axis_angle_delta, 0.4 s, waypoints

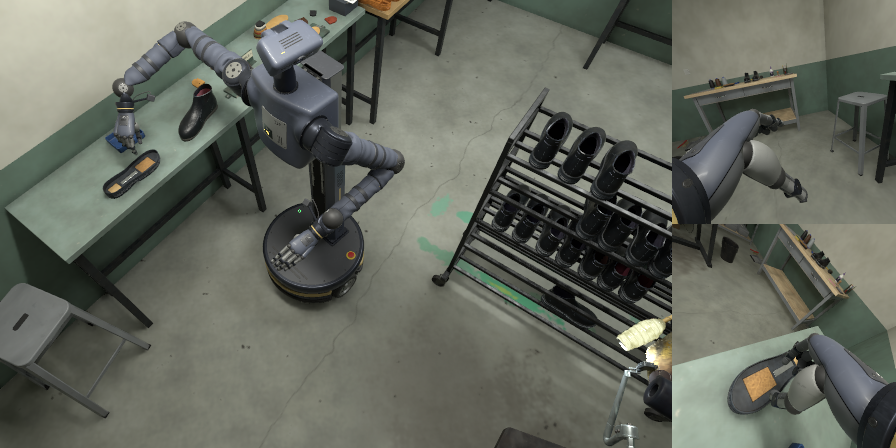R 442 -485 969, 7 6 -100, 72 68 9, 29, tips 15 17 124, 15 77 125, 6 44 74, -10 40 66, -22 39 58. L 329 229 868, 51 -40 -76, -86 -26 -44, 96, tips 15 12 123, 21 -106 124, 4 -106 125, -13 -107 122, -28 -104 102. Base. Camera 727 903 2283, -37 -38 -85, -70 71 -1

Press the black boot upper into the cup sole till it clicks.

right position: -11.0 -1.7 2.3; rotation: -0.06 0.06 1.00 26.8; gripper: 2.9; thumb: 0.0 0.0 0.0; index: 0.0 0.0 0.0; middle: 0.0 0.0 0.0; ring: 0.0 0.0 0.0; little: 0.1 0.0 0.1
left position: 0.0 0.0 0.0
base: 0.0 0.0 0.0
